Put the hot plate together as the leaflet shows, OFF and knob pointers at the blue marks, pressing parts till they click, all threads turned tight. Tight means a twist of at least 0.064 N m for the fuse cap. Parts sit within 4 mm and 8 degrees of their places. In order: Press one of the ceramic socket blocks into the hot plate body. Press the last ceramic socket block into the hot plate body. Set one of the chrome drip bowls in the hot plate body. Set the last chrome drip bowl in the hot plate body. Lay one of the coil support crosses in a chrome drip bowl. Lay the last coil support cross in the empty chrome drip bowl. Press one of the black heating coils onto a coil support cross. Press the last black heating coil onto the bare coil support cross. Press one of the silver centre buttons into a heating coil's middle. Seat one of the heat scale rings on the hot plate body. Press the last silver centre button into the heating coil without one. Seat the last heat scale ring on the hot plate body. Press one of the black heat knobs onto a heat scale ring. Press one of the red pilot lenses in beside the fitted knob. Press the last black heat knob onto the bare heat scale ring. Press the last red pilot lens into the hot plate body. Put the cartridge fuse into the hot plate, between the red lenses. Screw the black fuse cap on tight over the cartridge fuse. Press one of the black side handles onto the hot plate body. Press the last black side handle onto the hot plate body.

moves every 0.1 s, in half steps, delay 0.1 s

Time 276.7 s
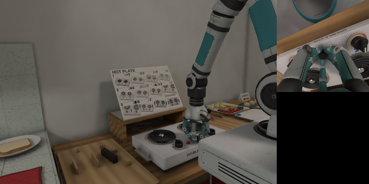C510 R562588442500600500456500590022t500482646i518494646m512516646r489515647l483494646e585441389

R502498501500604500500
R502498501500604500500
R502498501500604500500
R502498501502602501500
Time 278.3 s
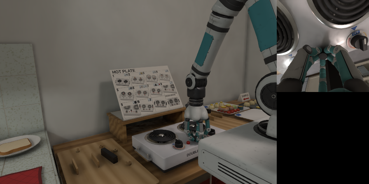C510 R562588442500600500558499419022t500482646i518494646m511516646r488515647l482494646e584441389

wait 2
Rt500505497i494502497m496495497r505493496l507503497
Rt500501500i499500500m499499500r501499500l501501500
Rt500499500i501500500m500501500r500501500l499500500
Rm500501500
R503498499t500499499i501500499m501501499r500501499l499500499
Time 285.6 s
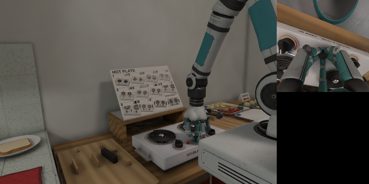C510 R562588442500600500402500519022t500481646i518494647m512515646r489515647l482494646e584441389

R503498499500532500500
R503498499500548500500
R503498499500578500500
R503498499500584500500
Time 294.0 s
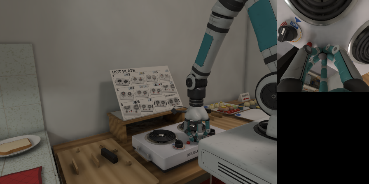C510 R562589442500600500597500525021t500481647i516491646m514512645r493517646l481499646e584442390

Rt500508496i492506495m494497497r503490495l511498495
Rt500503499i498503499m497499499r500496499l504500499
Rt500499500i501500500m501500500r501500500l500502500
Ri501500500r499500500l500501500
Rt500499500i501500500m501501500r499500500l500501499
Ri501500500m500501500r499500500l500500499
Rt500497500i503499500m502503500r498502500l498499499
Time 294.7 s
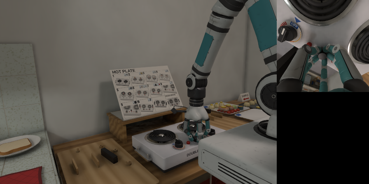C510 R562589442500600500597500525025t500479648i517490646m515513646r492519647l478498647e584442390

Rt500495499i505500500m502505500r495503499l496497499
Rt500496499i505501500m500505500r494502499l497495499
Rt500498499i504502500m499505501r495501500l499495500
Rr497500500
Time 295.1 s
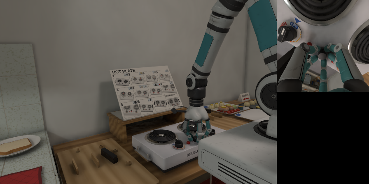C510 R562589442500600500597500525033t500474647i522491646m515518646r487521646l475494646e584442390

Ri502501500
Ri501501500r499499500
hold
Rm500501500
Rt500501500i499501500m499500500
Rt500504500i496502500m497497500r502497500l504501500
hold
Rt500504500i496501500m497497500r503497500l504501500
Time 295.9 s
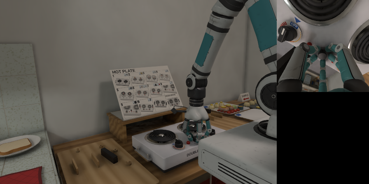C510 R562589442500600500597500525031t500477646i522493646m514518646r486519646l477493646e584442390

Rt500504500i495501500m497496500r503496500l504501500
Rt500504500l504501500
Rt500499500i495501500m497496500r503496500l500499500
Rt500502498i497501498m498498498r502497498l503501498
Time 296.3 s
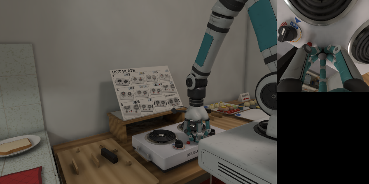C510 R562589442500600500597500525024t500479647i518494647m511515647r488516647l479493647e584442390

Rt500506497i493502496m496494496r504494496l508502496
R501500498i493503495r505494495
Rt500505498i494502497m497496497r504495497l507502497
Rm497495497
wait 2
R503498499500510500500
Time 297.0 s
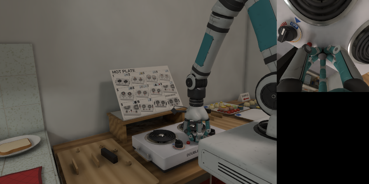C510 R562589442500600500597500525023t500480646i518494646m511515646r489516646l480494646e584442390

R503498499500518500500
R501498498500520500500
R501498498500520500500
R503498499500520500500i494503497m495496497r502493497
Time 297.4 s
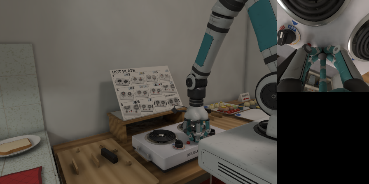C510 R562589442500600500599500512022t500480646i517493646m512514646r490517646l480495646e584442390

R503498499500520500500t500505498i493504496m493495496r502492496l508500497
R501498498500512500500i492505495r501491496l509499496
Rt500506497m492495496r501490496
R503498499500502500500i493506496l510498496
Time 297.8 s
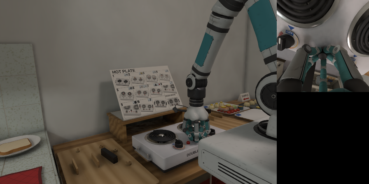C510 R562589442500600500600500502022t500480646i517493646m512514646r490517646l480496646e584442390

Rm491496496
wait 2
Rt500503499i497503498m496498498r500495498l505499498
Rt500501500i499500500m500499500r501500500l500501500
Rt500499500i501500500m501500500r500501500l499500500
Ri501500500m500501500r499500500
Rt500499500m500501500r499500500l499499500
Rt500499500i501500500m500502500r498501500
Rt500497500i503499500m501503500r497503500l497499500
Rr498502500l498499500
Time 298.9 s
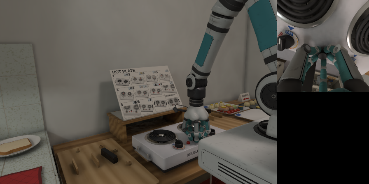C510 R562589442500600499600500501026t500478647i519492647m513515646r489519647l478494647e584442390

Ri504500500m502503500r498501500
Rm501503500r498500500l500499500
Rl500499500
Rt500499500m500502500l500499500
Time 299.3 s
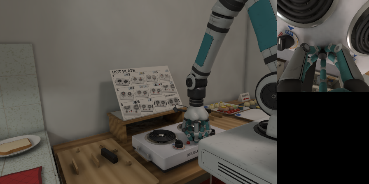C510 R562589442500600499600500501033t500475647i523492647m515520646r486520647l477493647e584442390

Ri501500500r499500500
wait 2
R501476498t500497500i504499500m502503500r498503500l497498500
R496454500t500498500i502500500m501502500r499502500l498499500
R466444499t500495500i505499500m503504500r497504500l495498500
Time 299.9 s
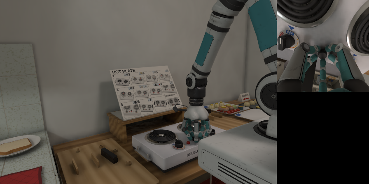C510 R562585442500600500600500501036t500474647i525492646m516521646r485521646l475492647e586440386

R433448500t500499500i502500500m501501500r499501500l498500500
R408468499500498500500t500496500i504499500m502504500r497504500l496499500
R393488500t500494500i506498500m504506500r496505500l494498500
R391500501t500490500i509497500m506508500r494508500l491497500
